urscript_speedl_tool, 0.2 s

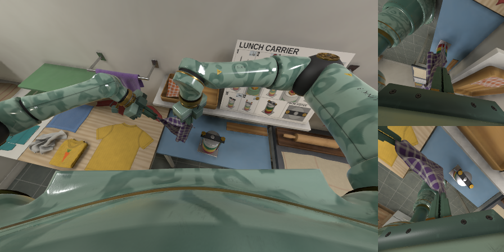R 2 424 257, -2 100 0, 75 1 67, 2. L -159 481 315, 56 83 -5, 8 0 100, 2. Base. Camera 908, 0 88 48, 100 0 0

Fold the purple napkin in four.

speedl(in_tool([0.006, -0.009, 0.016, -0.05, -0.02, -0.50]), a=5) # right
rq_move(255) # right
speedl(in_tool([-0.003, -0.025, -0.069, 0.00, 0.39, 0.11]), a=5) # left
rq_move(255) # left
set_base([0.000, 0.000, 0.00])
